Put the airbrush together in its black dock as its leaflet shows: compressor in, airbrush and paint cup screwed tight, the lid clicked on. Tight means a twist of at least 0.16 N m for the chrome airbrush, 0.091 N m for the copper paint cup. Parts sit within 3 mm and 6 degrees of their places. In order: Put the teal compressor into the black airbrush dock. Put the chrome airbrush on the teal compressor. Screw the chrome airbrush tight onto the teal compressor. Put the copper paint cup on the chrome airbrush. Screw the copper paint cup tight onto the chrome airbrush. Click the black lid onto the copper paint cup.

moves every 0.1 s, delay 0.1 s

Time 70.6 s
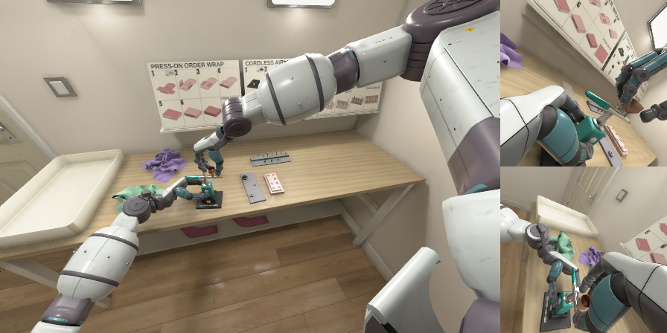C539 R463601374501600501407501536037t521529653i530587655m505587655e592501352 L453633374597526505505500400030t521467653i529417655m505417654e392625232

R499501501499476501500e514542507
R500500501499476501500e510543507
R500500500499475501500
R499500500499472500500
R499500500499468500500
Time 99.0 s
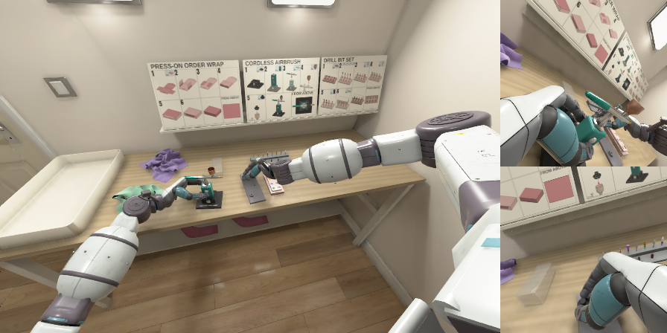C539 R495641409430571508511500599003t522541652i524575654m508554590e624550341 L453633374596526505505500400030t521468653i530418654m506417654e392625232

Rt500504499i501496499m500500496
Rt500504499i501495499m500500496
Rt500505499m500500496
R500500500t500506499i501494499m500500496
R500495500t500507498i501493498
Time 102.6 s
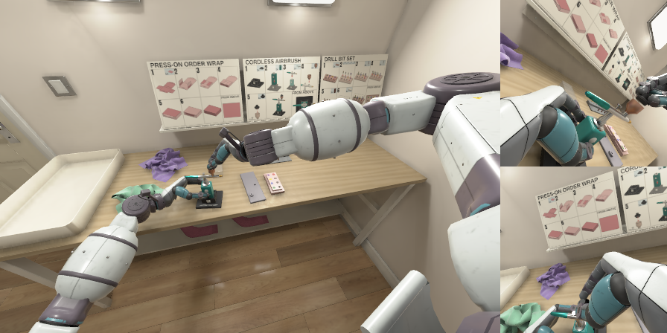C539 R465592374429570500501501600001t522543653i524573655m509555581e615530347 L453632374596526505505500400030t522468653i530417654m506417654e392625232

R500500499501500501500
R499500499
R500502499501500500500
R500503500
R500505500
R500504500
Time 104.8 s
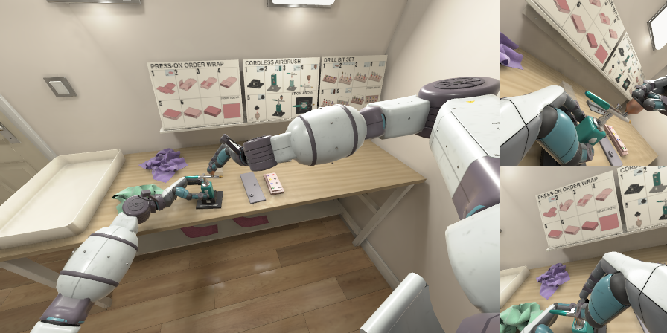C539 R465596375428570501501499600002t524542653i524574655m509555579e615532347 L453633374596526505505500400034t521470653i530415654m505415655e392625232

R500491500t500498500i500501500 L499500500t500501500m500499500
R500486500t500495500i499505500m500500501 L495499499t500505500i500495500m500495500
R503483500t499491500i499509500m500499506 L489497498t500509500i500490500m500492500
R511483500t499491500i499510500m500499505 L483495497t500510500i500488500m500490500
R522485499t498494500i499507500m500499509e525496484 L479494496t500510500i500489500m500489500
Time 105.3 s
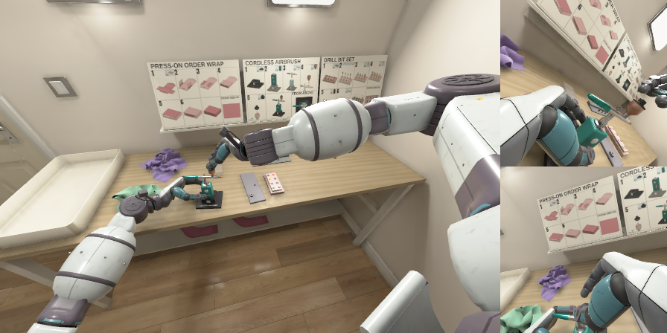C539 R467589375429570501501499600014t523534653i523582655m509554584e618530345 L449632373597526505505500400051t521478653i530406655m505407655e391625231

R534489499t499497500e535498476 L475492490t500510500i500490500m500490500
R541494499m500500506e541502470 L471489482t500507500i500494500
R541496499 L470487474
R537496499m500501503 L471486471
R529498500 L477490474
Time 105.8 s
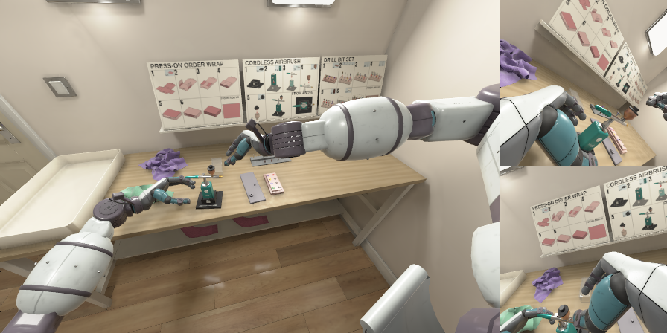C539 R486586374429570501501499600019t522531653i523586655m509554592e637532331 L435626364596526505505500400070t521487653i530397655m505397655e383622221

R522499500 L483493481e488494482
R512500500 L491496490
R506501501 L495499496
hold
hold
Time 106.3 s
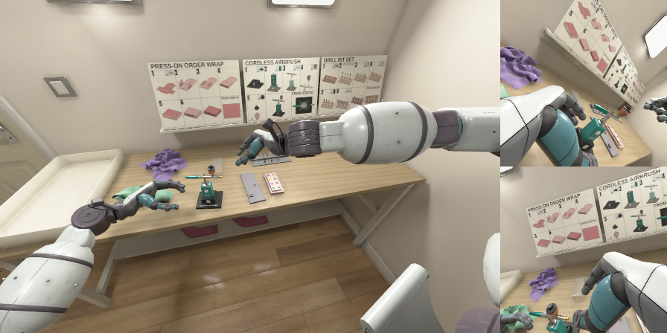C539 R492586374429570501501499600019t522531653i523586655m509555593e643534325 L430624358596526505505500400070t521487653i530397655m505397655e379620216

hold
L500500499
R500500500500500501500
hold
R500500500
hold
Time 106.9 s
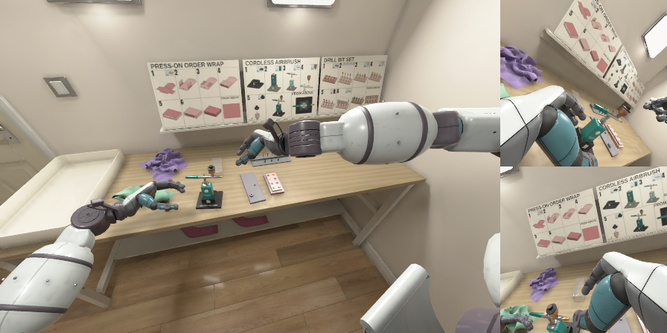C539 R492585374428570501501499600019t522531653i523586655m509555593e643534325 L430624358597526505505500400070t521487653i530397655m505397655e379620216

hold
hold
hold
hold
hold
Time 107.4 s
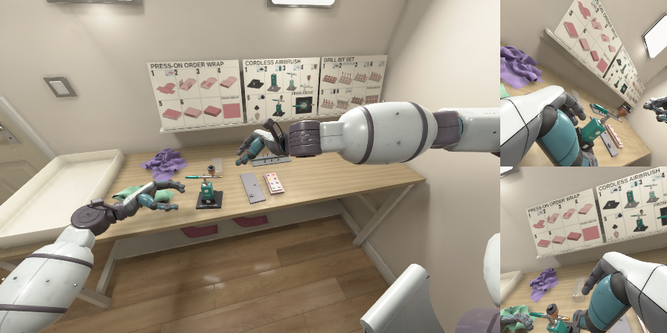C539 R492585374428569501501499600019t522531653i523586655m509555593e643534325 L430624358597526505505500400070t521487653i530397655m505397655e379620216

hold
hold
hold
hold
hold
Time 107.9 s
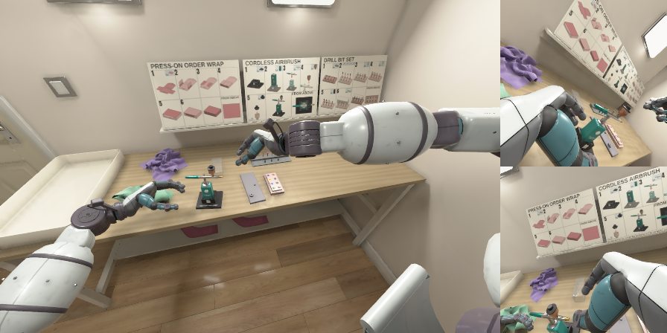C539 R492585374428569501501499600019t522531653i523586655m509555593e643534325 L430624358597526505505500400070t521487653i530397655m505397655e379620216

done
